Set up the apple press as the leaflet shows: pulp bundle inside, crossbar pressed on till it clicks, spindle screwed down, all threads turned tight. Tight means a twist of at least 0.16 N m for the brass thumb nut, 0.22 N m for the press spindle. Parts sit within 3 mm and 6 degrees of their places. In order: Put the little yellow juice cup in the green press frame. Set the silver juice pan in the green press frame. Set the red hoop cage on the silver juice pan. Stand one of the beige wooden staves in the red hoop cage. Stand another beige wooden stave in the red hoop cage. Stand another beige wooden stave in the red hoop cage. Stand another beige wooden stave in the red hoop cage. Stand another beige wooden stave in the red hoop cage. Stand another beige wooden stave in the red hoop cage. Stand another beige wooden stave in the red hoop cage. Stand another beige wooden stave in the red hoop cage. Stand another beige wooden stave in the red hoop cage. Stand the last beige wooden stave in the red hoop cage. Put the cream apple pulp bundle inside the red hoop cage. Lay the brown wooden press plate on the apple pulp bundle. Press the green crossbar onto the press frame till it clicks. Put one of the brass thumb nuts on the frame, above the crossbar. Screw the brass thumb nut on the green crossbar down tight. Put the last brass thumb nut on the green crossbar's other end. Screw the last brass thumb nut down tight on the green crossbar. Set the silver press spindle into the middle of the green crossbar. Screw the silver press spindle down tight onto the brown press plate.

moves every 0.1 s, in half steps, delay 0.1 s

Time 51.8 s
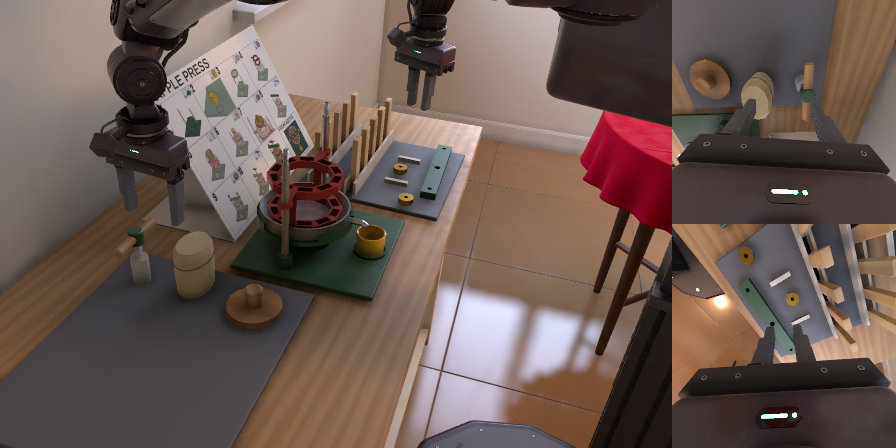C534 R548625550500600500427500568024e612519560 L440632449500600500408500540074e487526401

hold
hold
L504498499
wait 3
B500500505
B500500519
B500500537
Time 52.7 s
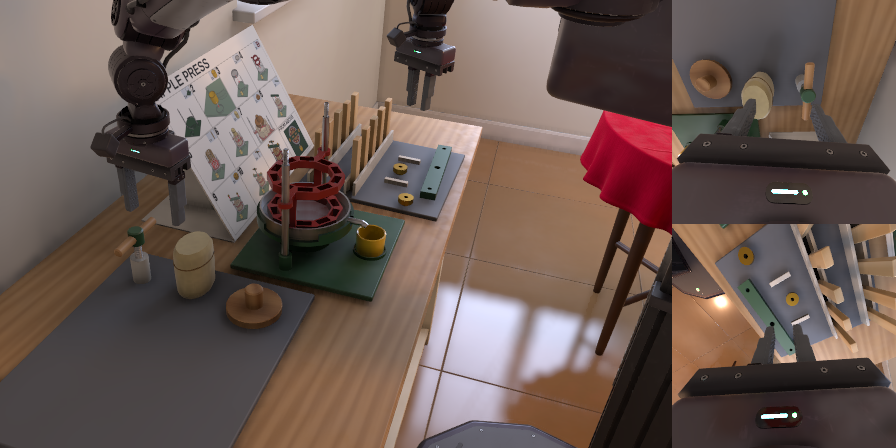C534 R548625550500600500427500568024e611519560 L440632448500600500408500540074e487526400

B501500549
B501500549
B501500539
B500500522
hold
